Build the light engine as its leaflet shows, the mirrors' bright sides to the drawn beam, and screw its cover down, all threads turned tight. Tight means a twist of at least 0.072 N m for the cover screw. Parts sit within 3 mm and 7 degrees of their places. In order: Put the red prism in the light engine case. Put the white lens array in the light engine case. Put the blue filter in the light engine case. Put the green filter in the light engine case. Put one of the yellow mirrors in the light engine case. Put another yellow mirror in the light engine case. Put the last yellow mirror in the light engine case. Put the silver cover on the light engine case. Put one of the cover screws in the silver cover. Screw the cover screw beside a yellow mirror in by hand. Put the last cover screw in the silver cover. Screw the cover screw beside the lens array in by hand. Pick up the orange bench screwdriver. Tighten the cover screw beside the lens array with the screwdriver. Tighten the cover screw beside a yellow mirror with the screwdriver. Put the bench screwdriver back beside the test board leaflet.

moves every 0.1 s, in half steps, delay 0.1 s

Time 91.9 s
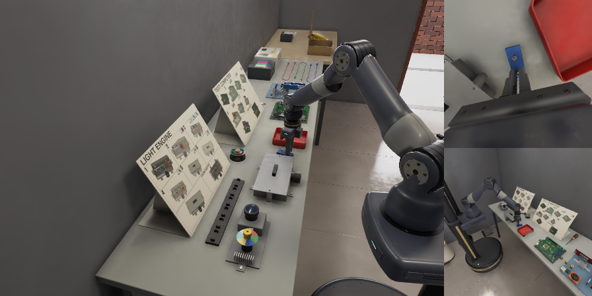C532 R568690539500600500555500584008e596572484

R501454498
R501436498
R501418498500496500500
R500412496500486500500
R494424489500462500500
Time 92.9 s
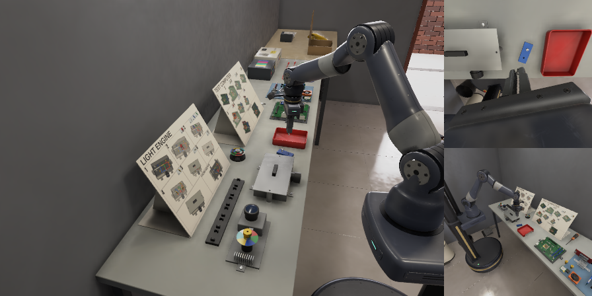C532 R564662534500600500488500599008e600556472

R487496480500426500500
R487496480500424500500
R485498479500424500500
R487500480500426500500
R487502480500428500500
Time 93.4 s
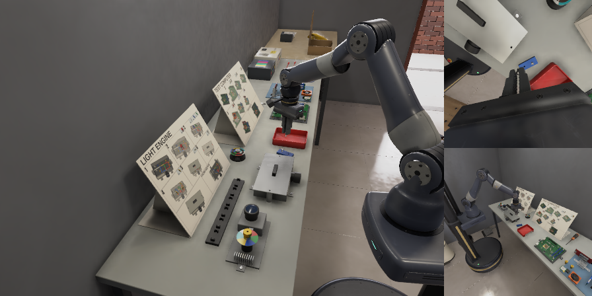C532 R561662529500600500431501572008e598555469

R487502480500426500500
R486504481502426501500
R486508481500426500500
R487516480500428500500
R488524482500434500500
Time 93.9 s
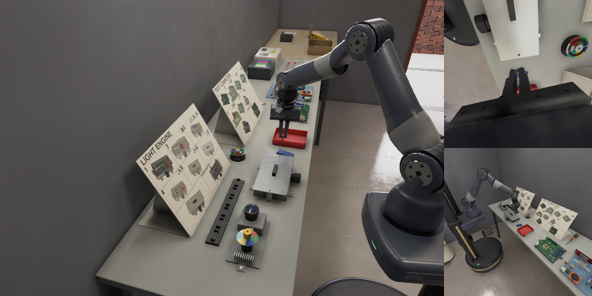C532 R557664523500600500400500504008e596555467

R492538488500456500500
R498548495500480500500
R501540498500492500500
R501526498
R501512498
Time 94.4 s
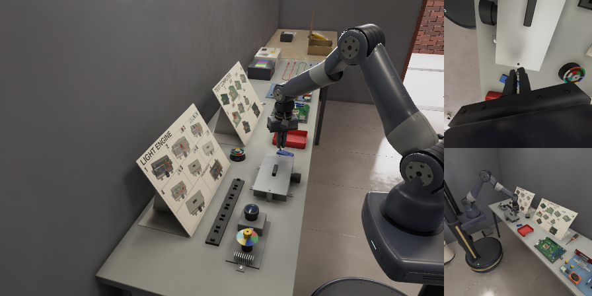C532 R555674521501600500402501482008e593558469

hold
hold
hold
R500502500
R500506500
R502508501
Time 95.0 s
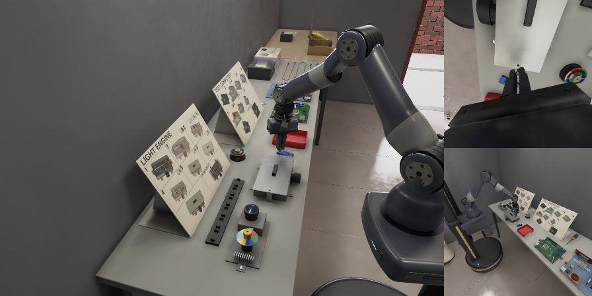C532 R555675521501600500402501482008e592559470

R502508501501500503500
R500510500
R500510500
R501508498
R501504496
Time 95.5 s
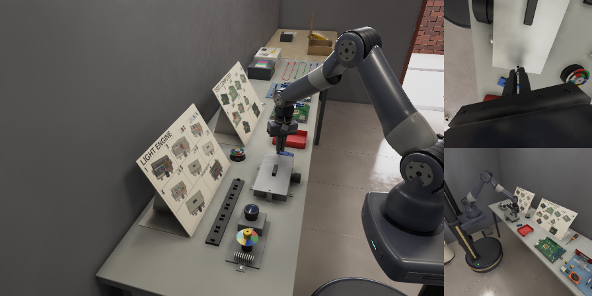C532 R555678522500600500402500482008e592561471

R501504496
R499506497
R501506498
R501506498
R501508498
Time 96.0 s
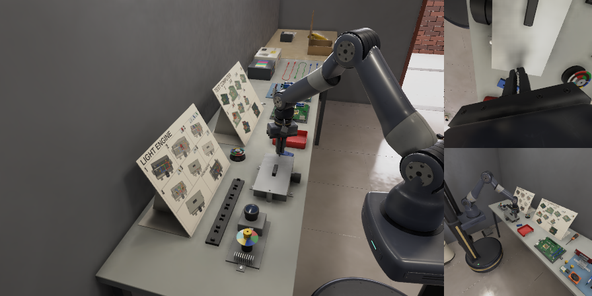C532 R555680521500600500402500482008e591561472

R501508498
R501498498
hold
hold
hold
hold
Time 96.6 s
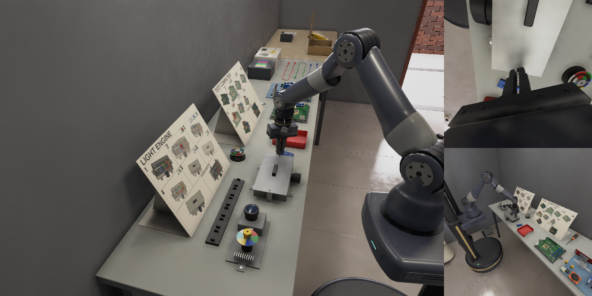C532 R555680521500600500402500482008e591561472

hold
R503500499
R503502499
R501504498
hold
R500502500
R502504501
hold
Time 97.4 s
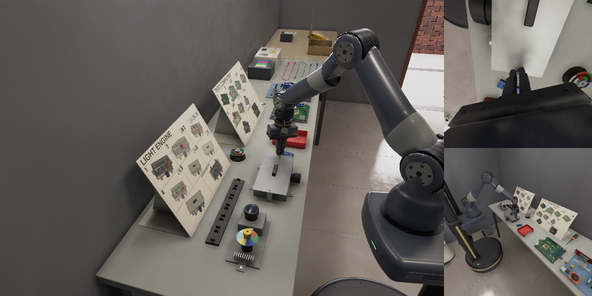C532 R555681521500600500402500482008e591562472

R501502498
R501502498
R501504498
hold
R500502500
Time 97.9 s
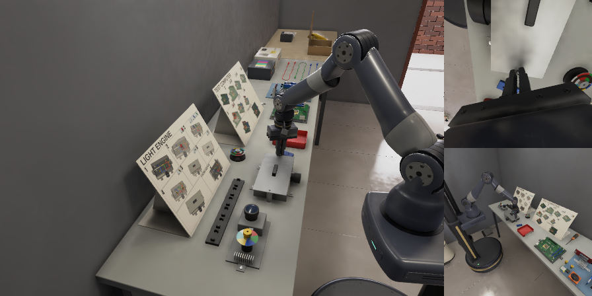C532 R555682521500600500402500482008e591562473

R500504500
hold
R500504500
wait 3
R502502501
hold
R501502498
hold
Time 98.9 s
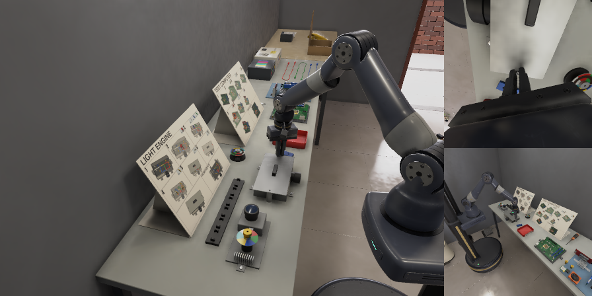C532 R555683521500600500402500482008e591563473

R499504497
R498504499
hold
R497502501
hold
R499504504
hold
R501502503
hold
R503502503
hold
R504504501
R504502500
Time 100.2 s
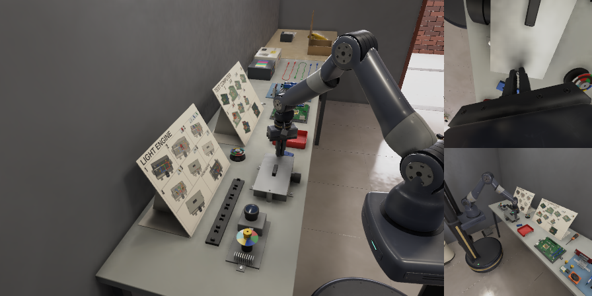C532 R555683521500600500402500482008e591563473

R505502498
R505504498
R503504497
R502504494
hold
R502504494
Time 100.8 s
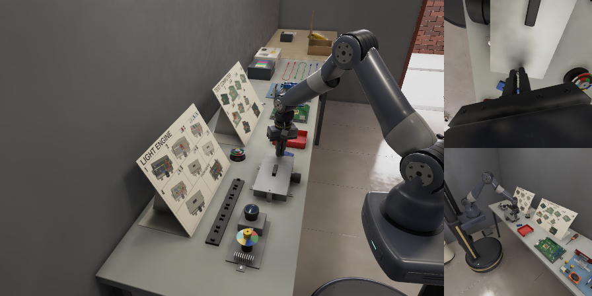C532 R555683521499600501402499482008e591562473

R499504493
hold
R498502495
R495504496
hold
R493504497
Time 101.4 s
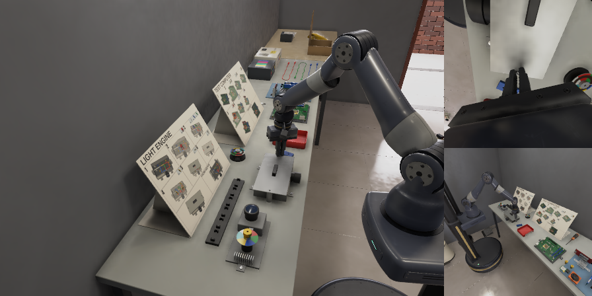C532 R555683521500600501402500482008e590563473

R494502498
R496504499
R498504499
R500502500
R503502499
R504504500
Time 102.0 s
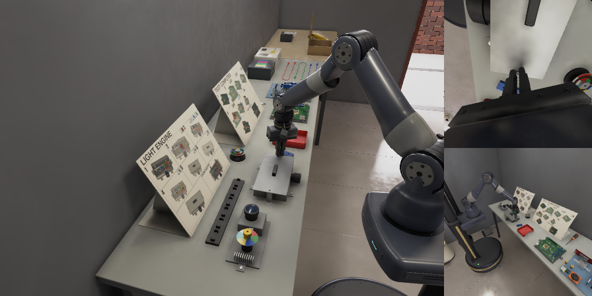C532 R555683521500600500402500482008e590563473

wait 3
R504502500
hold
R506504502
R507504503
R509504504
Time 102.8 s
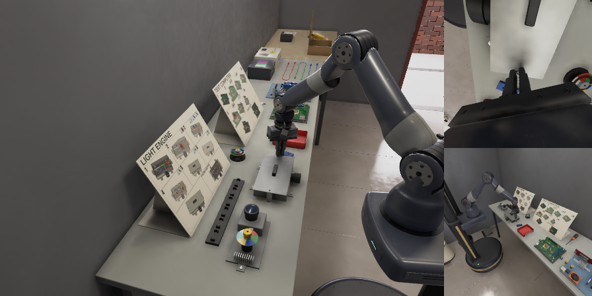C532 R555683521499600500402499482008e591563473

R502500501500500500500
hold
hold
R502500501
hold
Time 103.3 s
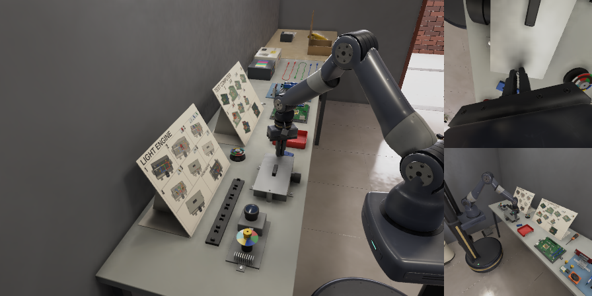C532 R555683521499600500402499482008e591563473

R502500501500514500500
R502500501500556500500
R502500501500592500500
R502500501500608500500
R502500501498608499500
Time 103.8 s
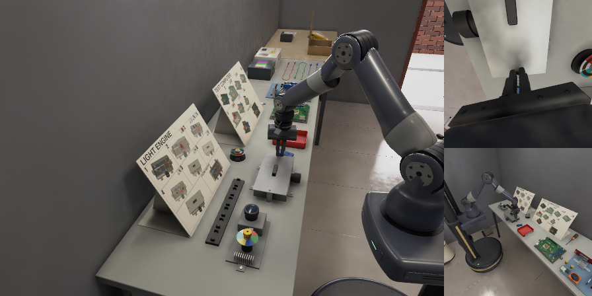C532 R555683521499600500402499520008e591563473

R502500501497610501500
R503500499500608500500
R503500499500608500500
R503500499498610499500
R503500499497608501500
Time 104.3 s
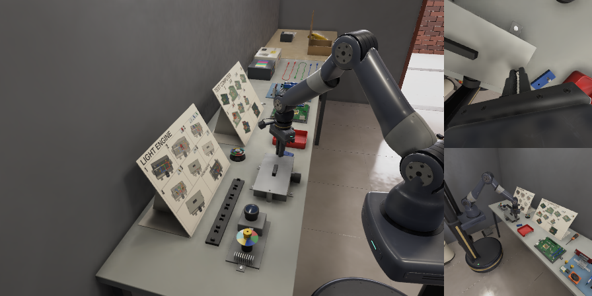C532 R555683521499600500467499595008e591563473

R503500499497608501500
R503500499498610499500
R503500499498610499500
R503500499498608499500
R503500499498608499500
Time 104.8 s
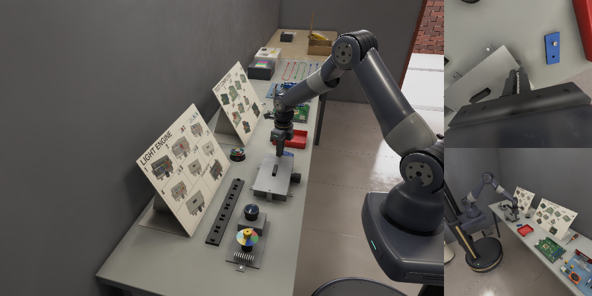C532 R555683521499600500572501569008e591563473

R503500499499610502500
R503500499499610502500
R503500499498610499500
R503500499498608499500
R501500498499610502500
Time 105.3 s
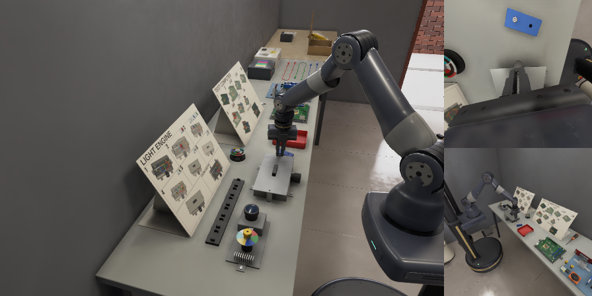C532 R555683521499600500599501483008e591563473

R501500498499610502500
R501500498497610501500
R501500498498608499500
R501500498498608499500
R501500498499608502500
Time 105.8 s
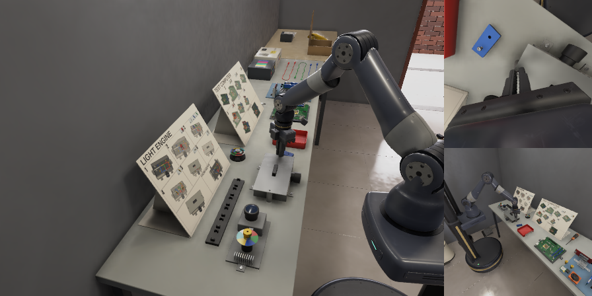C532 R555683521499600500535500406008e591563473

R501500498499610502500
R501500498498594499510
R501500498498552499507
R500500500500518500500
R502498501
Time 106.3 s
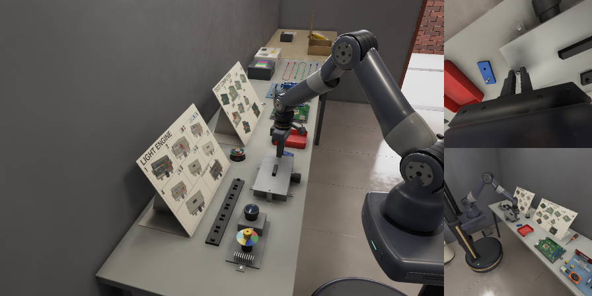C532 R555683521499600500453500412015e591563473

R501498498500486500500
R501498498500444500500
R500498500502406501500
R502498501502392501500
R503498499502392501500
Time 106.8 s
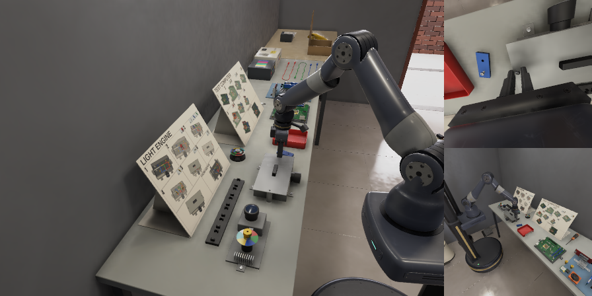C532 R555683521499600500488500401015e591563473

R501500498500392500500
R501500498501392498500
R500500500503390499500
R500498500502390501500
R501498498502392501500
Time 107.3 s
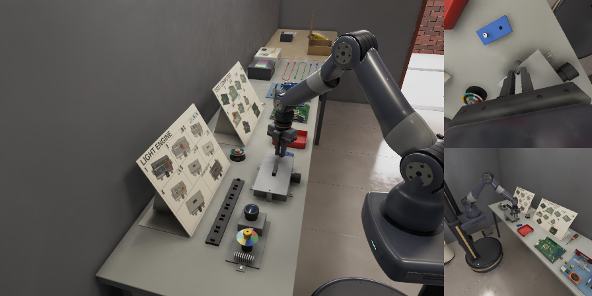C532 R555683521499600500580501440015e591563473

R503498499502392501500
R501498498501390498500
R501498498501392498500
R501500498502392501500
R502500501502390501500
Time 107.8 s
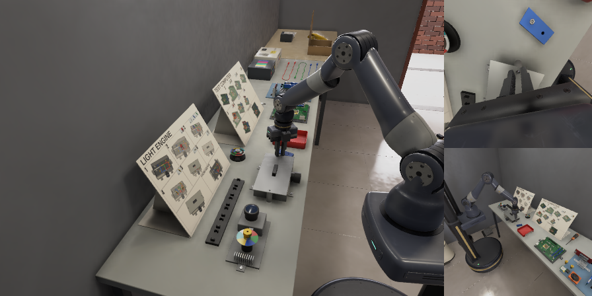C532 R555683521499600500589501547015e591563473

R502498501503390499500
R501498498503390499500
R501500498500392500500
R501500498500392500500
R500498500503392499500
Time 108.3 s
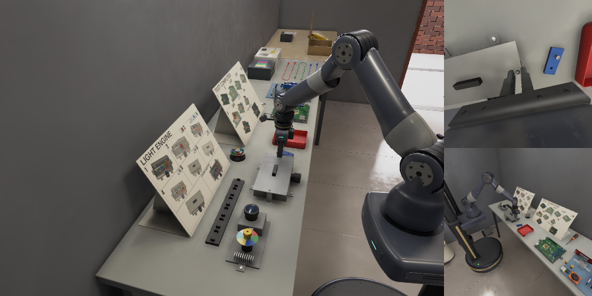C532 R555683521499600499505501600015e591563473

R501498498503390499500
R501498498502392501500
R501500498502392501500
R502500501503392499500
R503498499503392499500
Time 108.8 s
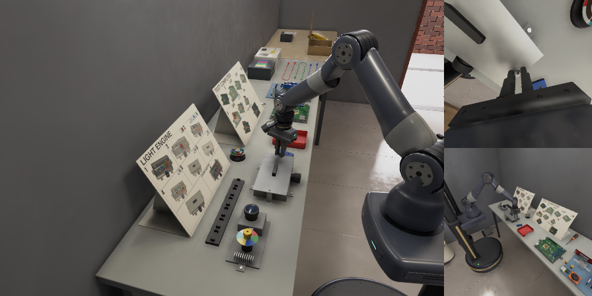C532 R555683521499600500422499563015e591563473

R501498498500392500500
R501498498500404500500
R500500500502446501500
R500498500502484501500
R501498498500498500500
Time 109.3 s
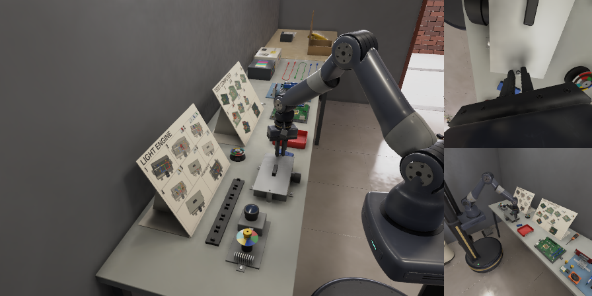C532 R555683521499600500402499483015e591563473

hold
R503500499500500500485
hold
hold
hold
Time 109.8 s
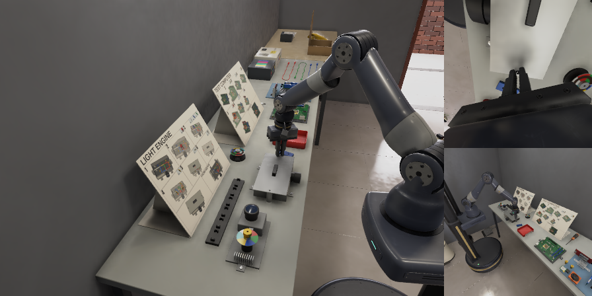C532 R555683521499600500402499481008e591563473

R503498499500514500500
R503498499500556500500
R503498499498592499500
R503498499498608499500
R503498499498610499500
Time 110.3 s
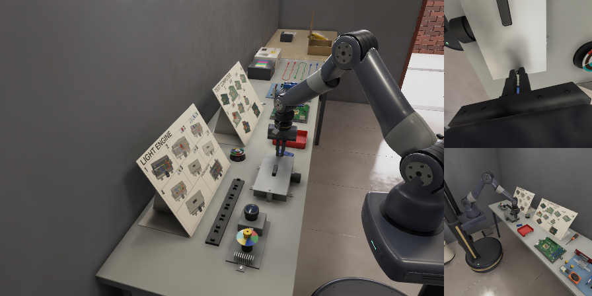C532 R555683521499600500405499530008e591563473

R503498499498608499500
R503498499498608499500
R503498499498610499500
R503500499500610500500
R503500499500610500500
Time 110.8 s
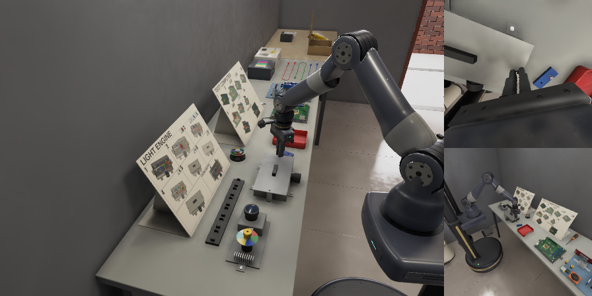C532 R555683521499600500477500597008e591563473

R503500499497608501500
R503500499497610501500
R503500499498608499500
R503500499498608499500
R503500499498610499500
